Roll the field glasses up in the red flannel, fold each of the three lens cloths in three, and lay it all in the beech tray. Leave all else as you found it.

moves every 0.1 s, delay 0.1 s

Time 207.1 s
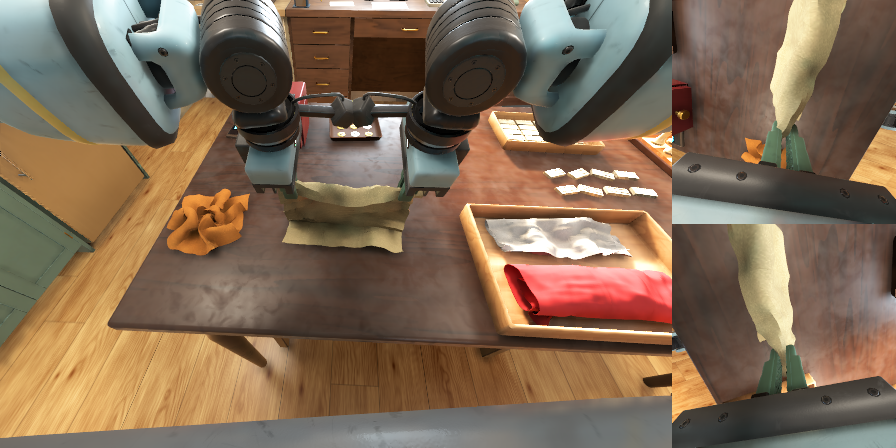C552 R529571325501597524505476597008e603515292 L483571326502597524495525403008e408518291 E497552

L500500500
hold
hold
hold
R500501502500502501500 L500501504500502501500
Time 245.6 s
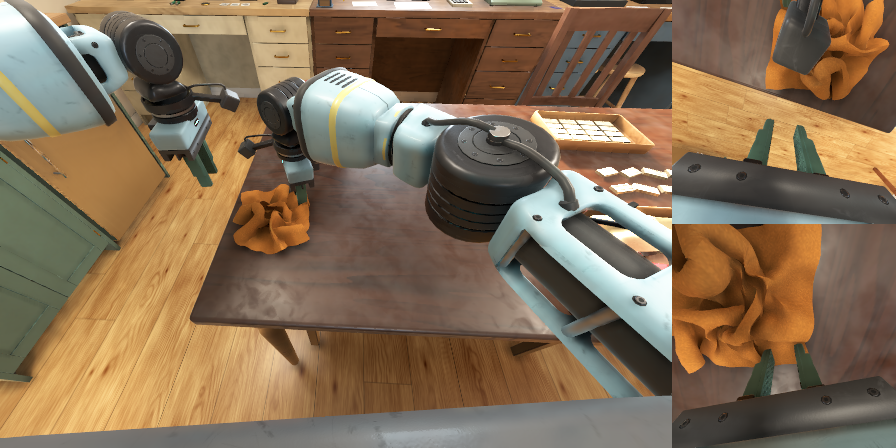C552 R482604354501600500470500595028e536541301 L439582348500600500504500400028e393528286 E497552

hold
hold
R499505500500500501500
R499505500500500501495
hold
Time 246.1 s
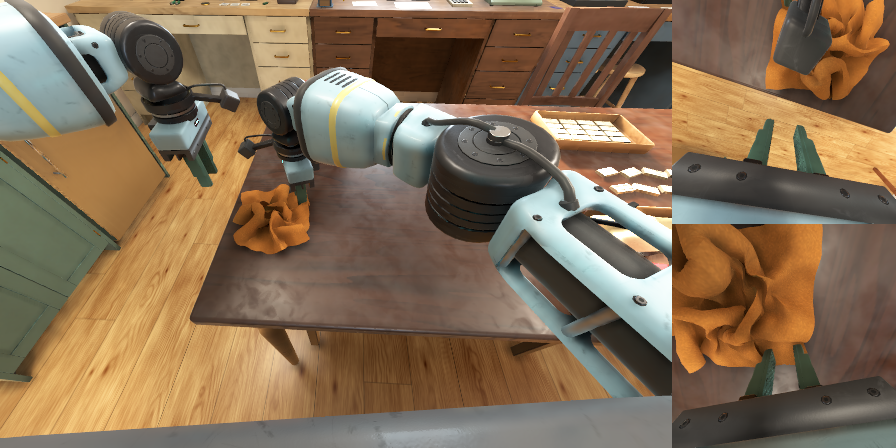C552 R482604354500600500470500595021e536541301 L439582348500600500504500400028e393528285 E497552

R500505501500500500496
hold
R500505501500500500496
hold
hold
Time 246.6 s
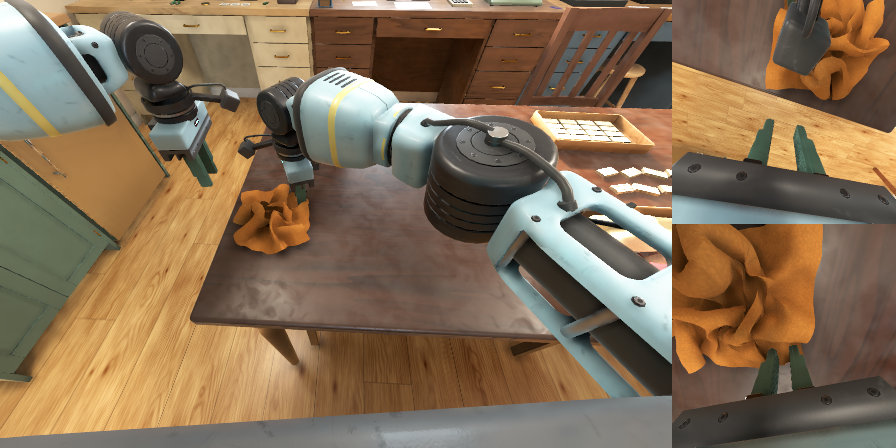C552 R482604354501600500470501595015e535541300 L439582348500600500504500400028e393528286 E497552

hold
R500504500501500501492
R500503500500500501492
R500502501500500500495
R500500501
R501497500
